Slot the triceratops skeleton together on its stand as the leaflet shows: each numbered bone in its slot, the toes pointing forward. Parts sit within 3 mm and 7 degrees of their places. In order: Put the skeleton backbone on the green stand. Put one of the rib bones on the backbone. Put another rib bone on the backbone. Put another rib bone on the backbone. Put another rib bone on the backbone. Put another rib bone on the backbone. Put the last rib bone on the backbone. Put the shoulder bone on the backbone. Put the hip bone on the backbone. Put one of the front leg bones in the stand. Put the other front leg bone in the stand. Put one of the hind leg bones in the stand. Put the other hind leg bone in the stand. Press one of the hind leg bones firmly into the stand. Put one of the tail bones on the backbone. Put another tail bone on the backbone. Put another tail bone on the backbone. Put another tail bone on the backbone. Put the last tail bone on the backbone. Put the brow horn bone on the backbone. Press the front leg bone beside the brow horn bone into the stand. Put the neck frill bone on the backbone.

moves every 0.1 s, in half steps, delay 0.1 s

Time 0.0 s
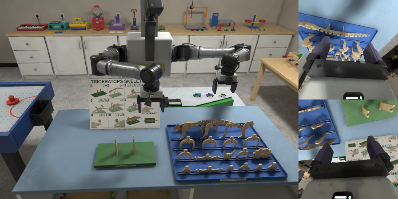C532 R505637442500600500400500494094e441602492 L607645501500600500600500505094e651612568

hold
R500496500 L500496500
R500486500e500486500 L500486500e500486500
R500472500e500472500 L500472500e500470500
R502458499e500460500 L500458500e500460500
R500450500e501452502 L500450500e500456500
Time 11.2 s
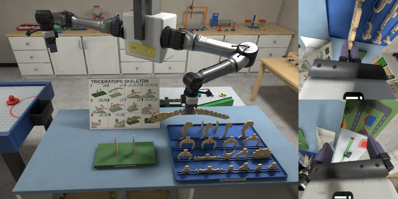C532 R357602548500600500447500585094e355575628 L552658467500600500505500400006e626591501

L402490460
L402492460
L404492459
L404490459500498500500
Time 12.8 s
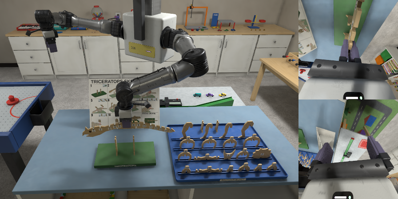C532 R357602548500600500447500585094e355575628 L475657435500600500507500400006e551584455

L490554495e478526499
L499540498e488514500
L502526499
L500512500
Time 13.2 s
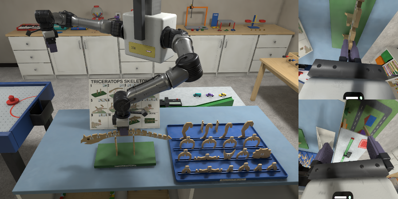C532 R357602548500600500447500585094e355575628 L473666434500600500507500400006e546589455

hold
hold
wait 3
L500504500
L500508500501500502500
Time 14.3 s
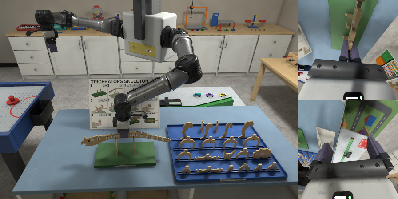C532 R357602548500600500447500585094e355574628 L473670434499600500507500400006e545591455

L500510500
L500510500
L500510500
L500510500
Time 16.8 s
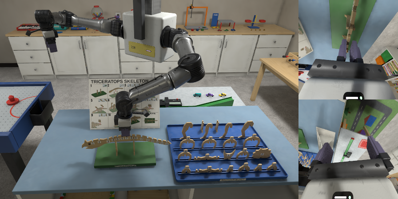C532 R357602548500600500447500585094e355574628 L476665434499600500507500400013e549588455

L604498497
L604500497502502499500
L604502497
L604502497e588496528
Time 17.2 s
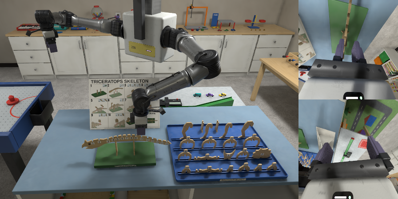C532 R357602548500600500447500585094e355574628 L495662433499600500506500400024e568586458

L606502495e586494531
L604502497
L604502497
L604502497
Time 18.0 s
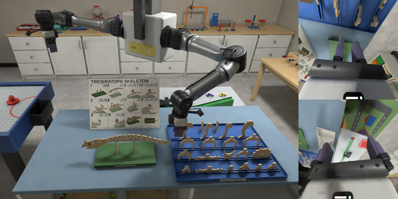C532 R357602548500600500447500585094e355574628 L539663432499600500506500400024e602587475

L604502497499502498500
L604502497
L606502495
L606502495
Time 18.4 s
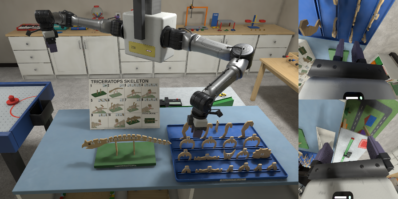C532 R357602548500600500447500585094e355574628 L560663431500600500505500400024e614588486

L604502497e535508549
L604502497e531510546
L603502495e527508540
L603500495500500500500e522506536
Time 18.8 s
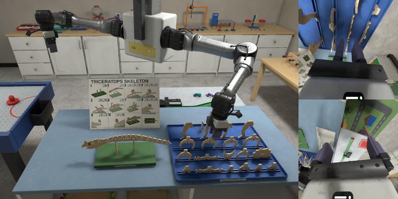C532 R357602548500600500447500585094e355575628 L582664430500600500505500400024e622590496

L603502495e521508537
L602502498
L597508496
L588518497
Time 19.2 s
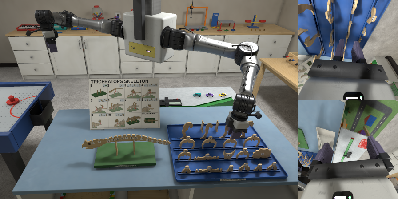C532 R357602548500600500447500585094e355575628 L603664429500600500505500400024e626591503

L569536497
L548550498
L528556499
L512550500
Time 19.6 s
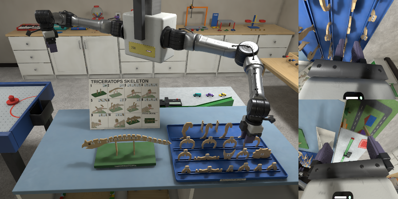C532 R357602548500600500447500585094e355575628 L619671428500600500505500400024e626591502

L503538501
L500526500
hold
L500504500
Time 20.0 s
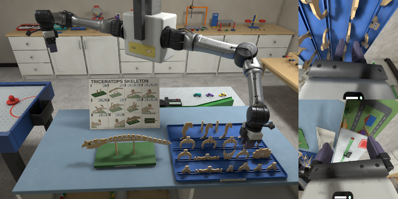C532 R357602548500600500447500585094e355575628 L620679429500600500505500400024e624591498

hold
hold
L500510500
L500520500
L500528500
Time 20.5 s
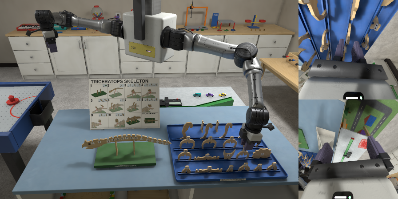C532 R357602548500600500447500585094e355575628 L620681428500600500505500400024e623591498

L500528500
L499522498
L500516500
hold
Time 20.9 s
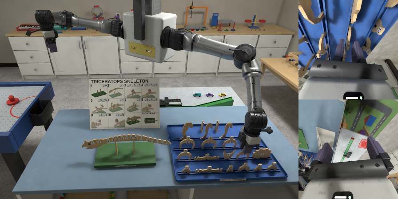C532 R357602548500600500447500585094e355575628 L620686428500600500505500400024e621591494

hold
hold
L500500500500502500476
hold
L500500500500500500500
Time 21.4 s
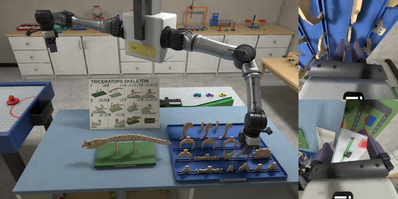C532 R357602548500600500447500585094e355575628 L620687428500600500504500400024e620591494

hold
hold
hold
hold
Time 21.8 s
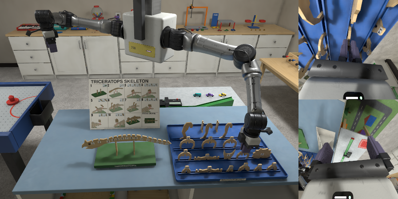C532 R357602548500600500447500585094e355575628 L620687428500600500504500400006e620591494

hold
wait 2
L500482500
L500462500
L497438499
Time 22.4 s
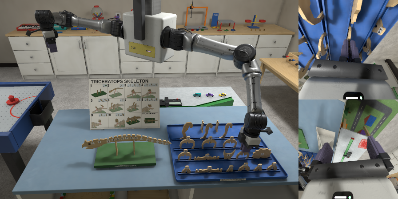C532 R357602548500600500447500585094e355575628 L620686428500600500504500400005e621591494

L490420499500502500500
L478408499500506500500
L465406501500510500500
L447412502502516499500
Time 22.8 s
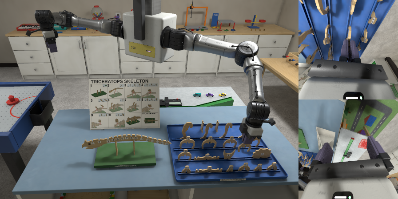C532 R357602548500600500447500585094e355575628 L618670428500600499503499400005e626590503

L430422501503520501500
L413438500501524502500
L402454502501526502500
L396472503500528500500
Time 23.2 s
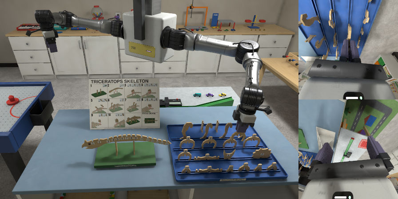C532 R357602548500600500447500585094e355575628 L605654429500600500490500401005e628589505

L393484503500530500500
L391492502500530500500
L392494504501530502500
L393496503501530502500
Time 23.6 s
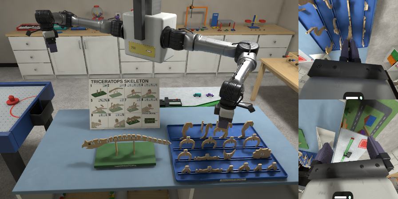C532 R357602548500600500447500585094e355575628 L583650429501600500469500405005e624588498

L393496503501530502500
L393496503500530500500
L392496504500528500500
L392496504500528500500
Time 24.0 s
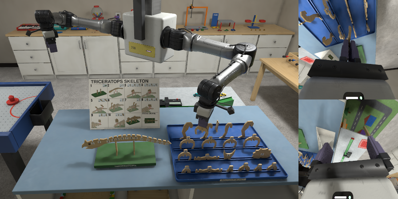C532 R357602548500600500447500585094e355575628 L560649430500600500449500414005e616588488

L393496503500530500500e442492442
L393496503500530500500e438492442
L392494501501530502500e433492442
L393496503501530502500e425496448
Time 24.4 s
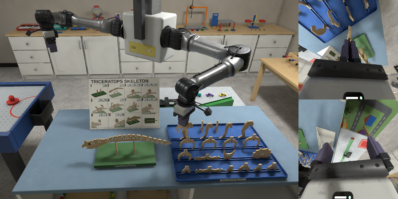C532 R357602548500600500447500585094e355574628 L538648431500600500432500426005e604586476

L393494503500530500500e422490450
L392496504500530500500
L391496502500530500500
L393496503500530500500
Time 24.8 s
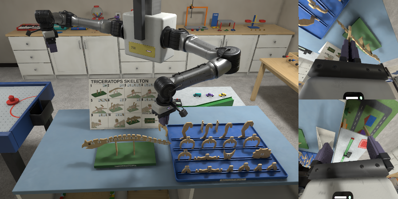C532 R357602548500600500447500585094e355575628 L516647432500600500418501443005e588585466

L393496503498528501500
L393494503499528503500
L393496503501530502500
L393496503500530500500e400498480
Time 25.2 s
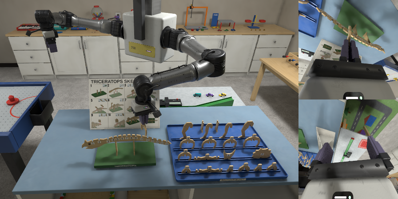C532 R357602548500600500447500585094e355575628 L493646432500600500408500461005e569585458

L393496503500530500500e399494485
L398500502498528501500e402500490
L408510503500526500500e411508497
L427532503500520500500e425516500
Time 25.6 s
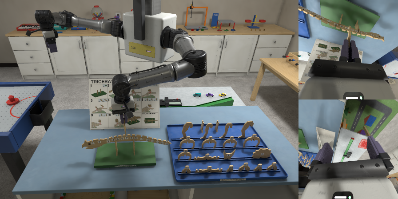C532 R357602548500600500447500585094e355575628 L471645433500600501402500482005e549585455

L446550501498514501500
L469558500498508501500
L488554500
L497542499
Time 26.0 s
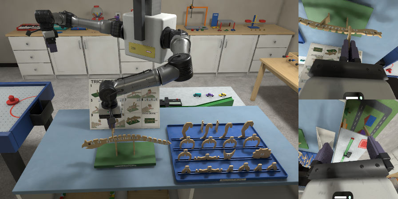C532 R357602548500600500447500585094e355575628 L459654434500600500400500493005e536590456

L500528500
L500512500
hold
hold
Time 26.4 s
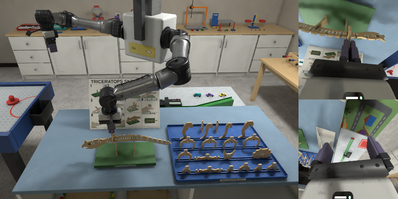C532 R357602548500600500447500585094e355575628 L459661434500600500400500493005e535594456

L500500500
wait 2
L500504500
L500508500
L500510500
L500510500
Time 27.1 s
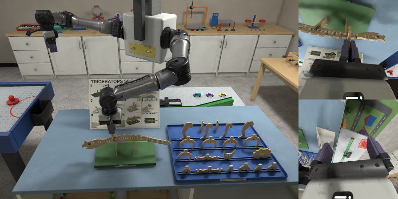C532 R357602548500600500447500585094e355575628 L459661433500600500400500493005e535594456

L500512500
L500512500
L500512500
L500512500
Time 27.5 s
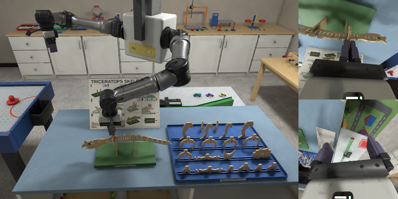C532 R357602548500600500447500585094e355575628 L459664434500600500400500493005e534595456

L500512500
L500512500
L500512500
L500512500
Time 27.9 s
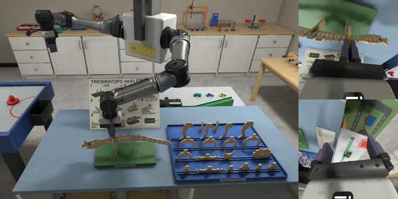C532 R357602548500600500447500585094e355575628 L459666434500600500400500493005e534597456

L500510500
hold
L500502500
hold
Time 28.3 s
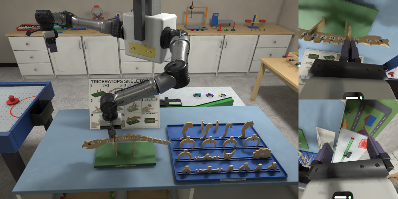C532 R357602548500600500447500585094e355575628 L459668434500600500400500493005e533598456

hold
L502502499500502500510
L502502499500502500508
hold
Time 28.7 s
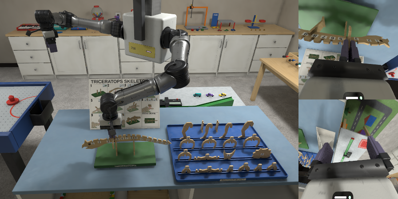C532 R357602548500600500447500585094e355575628 L459668434500600500400500494005e533598456

hold
hold
hold
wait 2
L498484501
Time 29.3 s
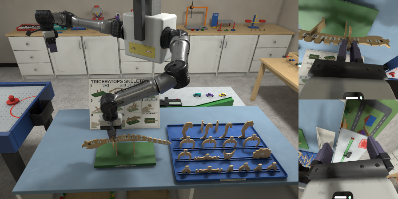C532 R357602548500600500447500585094e355575628 L459669433500600500400500494013e534598456

L501464502500498500500
L514444500498494501500e525464494
L533440500500490500511e541460493
L563460506500482500500e568472495
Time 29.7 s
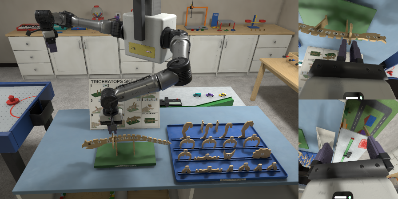C532 R356602548500600500447500585094e355575628 L461660434500600499400500491013e536594456

L586486510500476500500e589486499
L601506510502470499500e596496504
L604510508502470499500e598498510
L602508509500470500500e599496516
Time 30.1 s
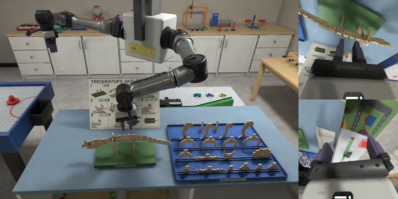C532 R357602548500600500447500585094e355575628 L479658435500600500404500473024e552590455

L601508510500470500500
L603510511502470499500
L602510509502470499500
L602508509500470500500
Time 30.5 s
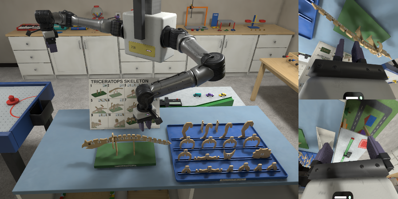C532 R357602548500600500447500585094e355574628 L500659437500600500412500453024e573590459

L601508510500470500500
L602510509500470500500
L602510509502470499500
L602508509502470499500
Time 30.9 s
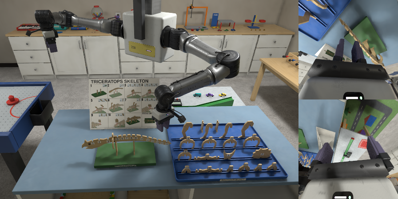C532 R357602548500600500447500585094e355574628 L521661439500600499424499435024e591590468

L602508509500470500500
L602508509500470500500
L602508509500470500500
L600508509500470500500
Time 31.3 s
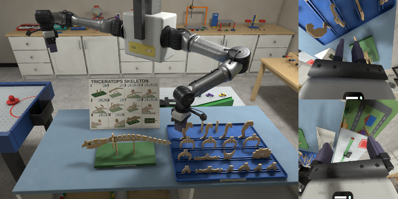C532 R357602548500600500447500585094e355574628 L543663441500600500440500420024e607590479

L602510509502470499500
L602508509502470499500
L602508509500470500500e548498566
L602508509499470498500e544500567
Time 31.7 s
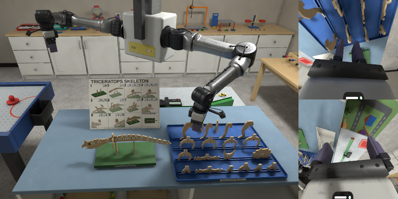C532 R357602548500600500447500585094e355574628 L564664443500600500458500409024e619588492

L601510510500470500500e537500564
L601508510500470500500e533498560
L602508509500470500500
L602508509500470500500
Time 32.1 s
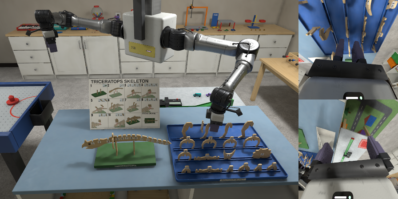C532 R357602548500600500447500585094e355575628 L585666445500600500479500402024e628588505

L601510510500470500500
L590516508499472498500
L577524506501476497500
L547536504500486500500
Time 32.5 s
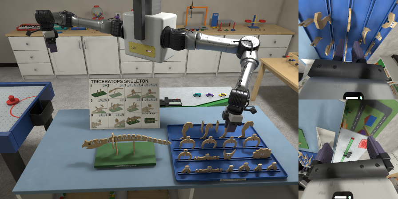C532 R357602548500600500447500585094e355575628 L605669446500600500500500400024e632587514

L524542501500494500500
L507536500
L500524500
L500512500
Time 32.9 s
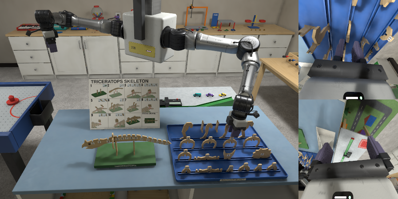C532 R357602548500600500447500585094e355575628 L610677447500600500504500400024e631587513

hold
hold
hold
L498510501
L498520501
